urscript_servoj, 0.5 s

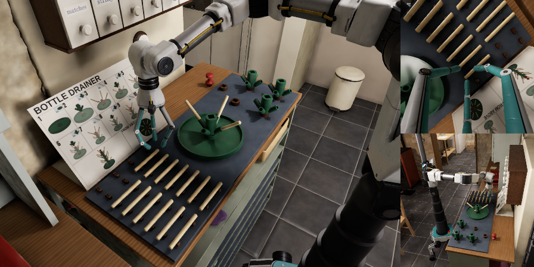R joints 92 33 -109 88 99 -67 58, 629 -130 96, -3 14 -99, 100 -9 -5, 39, tips 0 -26 199, 22 12 199, -23 13 199. Torso joints 488. Camera 333 480 723, 17 -73 -66, -97 -23 0
servoj([1.6137, 0.5702, -1.9057, 1.5393, 1.7300, -1.1673, 1.0073])
rq_move(199)
set_thumb([0.000, -0.026, 0.199])
set_index([0.022, 0.012, 0.199])
set_middle([-0.023, 0.013, 0.199])
set_torso([0.488])

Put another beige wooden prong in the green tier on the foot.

servoj([1.5792, 0.4015, -1.9603, 1.3774, 1.6497, -1.1804, 1.3273])
rq_move(198)
set_index([0.022, 0.012, 0.200])
